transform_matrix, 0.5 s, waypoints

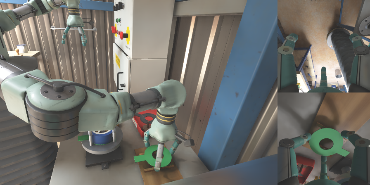R 521 -518 43, 0 0 -100, -95 30 0, 92, tips 0 -46 146, 51 30 146, -49 29 147. L 439 220 329, 0 0 -100, 21 -98 0, 142, tips 0 82 147, 71 -41 147, -71 -41 147. Base. Camera 235 -782 462, 51 74 -43, 84 -54 5
right matrix: -0.302 -0.953 0.001 0.521 -0.953 0.302 0.001 -0.518 -0.001 -0.001 -1.000 0.043; gripper: 0.092; thumb: 0.000 -0.046 0.146; index: 0.051 0.030 0.146; middle: -0.049 0.029 0.147
left matrix: 0.978 0.210 -0.001 0.439 0.210 -0.978 0.000 0.220 -0.001 0.000 -1.000 0.329; gripper: 0.142; thumb: 0.000 0.082 0.147; index: 0.071 -0.041 0.147; middle: -0.071 -0.041 0.147
base: 0.000 0.000 0.000

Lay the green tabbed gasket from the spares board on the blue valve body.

right matrix: -0.302 -0.953 0.001 0.480 -0.953 0.302 0.000 -0.476 -0.001 -0.001 -1.000 0.173; gripper: 0.077; thumb: 0.000 -0.039 0.145; index: 0.047 0.026 0.147; middle: -0.044 0.024 0.147
left matrix: 0.978 0.210 -0.001 0.439 0.210 -0.978 -0.001 0.220 -0.001 0.001 -1.000 0.329
